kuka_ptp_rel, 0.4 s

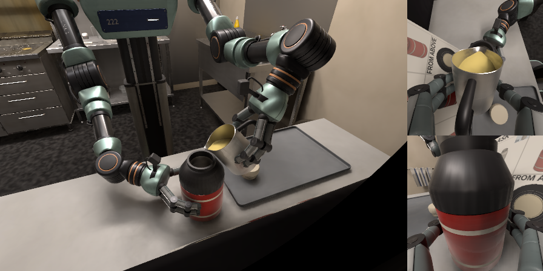R joints 31 -10 35 89 -51 -24, 651 71 61, 49 86 -13, 87 -50 0, 97, tips 0 -58 146, 12 55 147, -12 55 147. L joints 52 5 53 37 -102 0, 667 154 185, 4 -55 -83, -99 6 -9, 66, tips 0 43 146, 12 -40 147, -12 -41 147. Torso joints 820. Base. Camera 975 -16 462, -78 24 -58, 31 95 -1

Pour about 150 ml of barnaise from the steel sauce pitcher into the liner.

R: GRIP(81.5)
L: PTP_REL {A1 -0.14, A2 -4.15, A3 5.45, A4 -13.62, A5 -3.68, A6 0.88}
L: GRIP(51.7)
